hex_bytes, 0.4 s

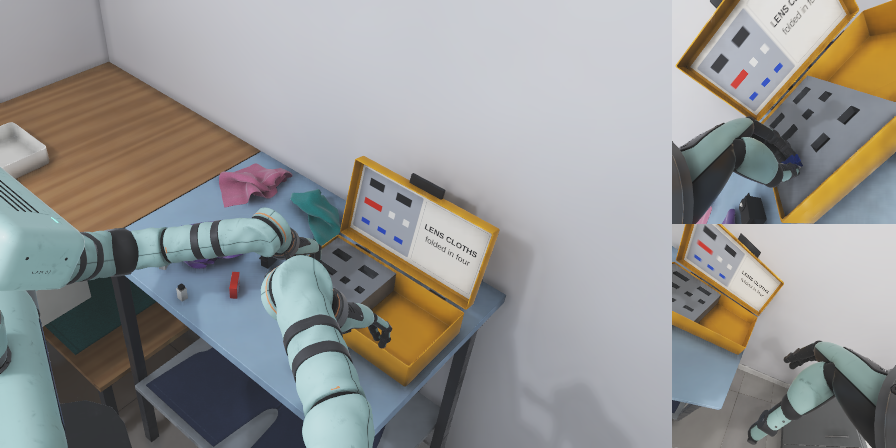R 67 826 676, 0 100 0, 90 0 44, 81, tips 13 -10 103, 18 89 104, 3 90 105. L -2 1039 1042, 3 100 2, -66 4 -75, 7, tips 12 -30 104, 19 -48 105, 3 -50 105. Base. Camera 1910, 4 65 76, 100 -6 0

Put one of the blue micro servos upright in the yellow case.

8047FE8018008008000008008008008008008008008008007FD801817800800800FFF800800800800800800800800800800800800
